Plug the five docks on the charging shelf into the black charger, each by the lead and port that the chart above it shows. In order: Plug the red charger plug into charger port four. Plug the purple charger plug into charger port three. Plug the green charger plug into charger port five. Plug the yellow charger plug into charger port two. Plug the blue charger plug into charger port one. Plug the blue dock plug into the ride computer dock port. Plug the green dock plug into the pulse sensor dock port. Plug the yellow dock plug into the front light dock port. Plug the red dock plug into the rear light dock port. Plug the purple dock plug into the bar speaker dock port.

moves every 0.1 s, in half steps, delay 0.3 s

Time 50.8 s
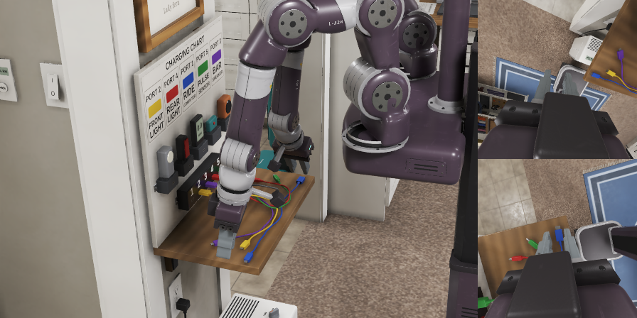C527 R531733692521586546591500458027e540615664 L483713568483598504519499598027e523591569

R504526500
R506518501
R504512500
R505508498
R505506498
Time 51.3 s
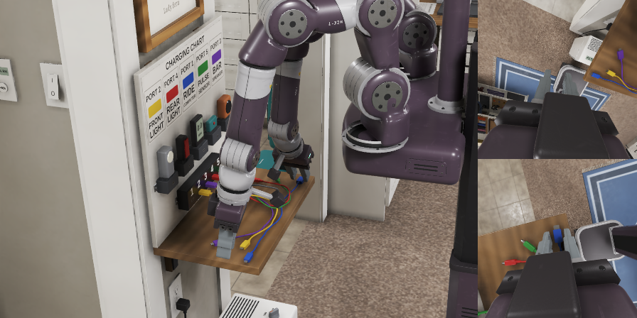C527 R531739692522586546590499457027e539621664 L483713568483598504519499598027e523591569

hold
hold
R503500502499500502473
hold
R506500501
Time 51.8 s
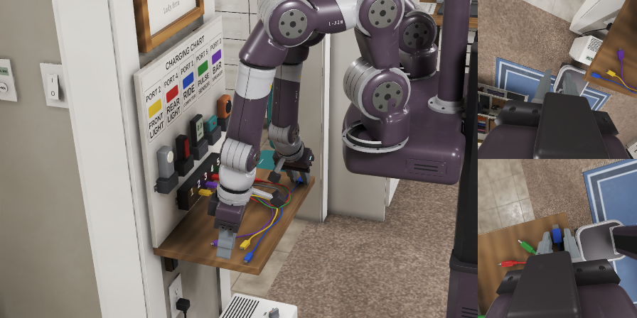C527 R531741692522586546590500457027e538623664 L483713568483598504519499598027e523591569

hold
hold
R504500500
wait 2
R502482501502492501500
R498460503500484500500
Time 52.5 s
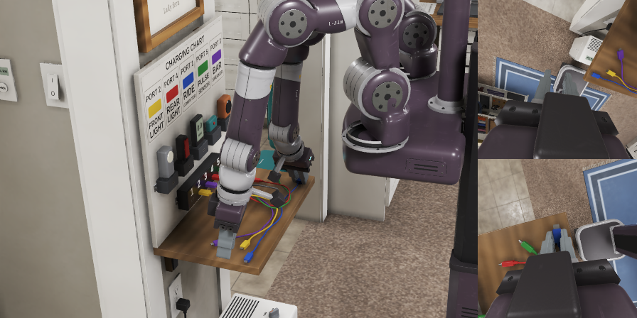C527 R531741692522586545590500457016e538622664 L483713568483598504519499598027e523591569

R498448503500476500500
R497444505500468500500
R496448507500462500500
R496456507502462501500e509474512
R495460504503464499500e509478512
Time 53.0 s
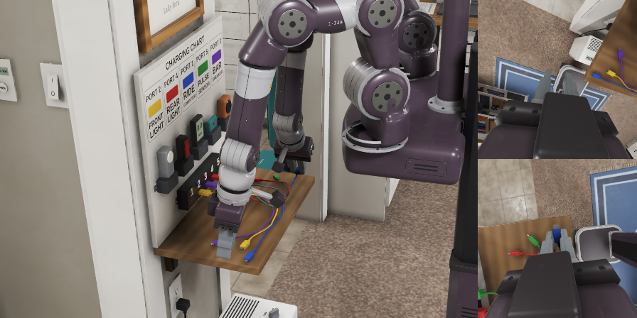C527 R529732693514587548596500471016e541615663 L483713568483598504519499598027e523591569

R496464502501464498500e509480512
R490468497500464500500e503482511
R482472487500464500500
R473480475500464500500
R465486464500462500500
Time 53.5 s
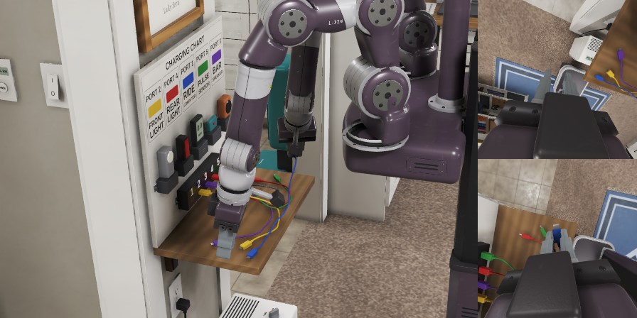C527 R526719693494587549599500511016e552601663 L483713568483598504519499598027e522591569

R456490452502464501500
R447494443499464502500
R438500435497462501500
R433506428500462500500
R431508422500464500500
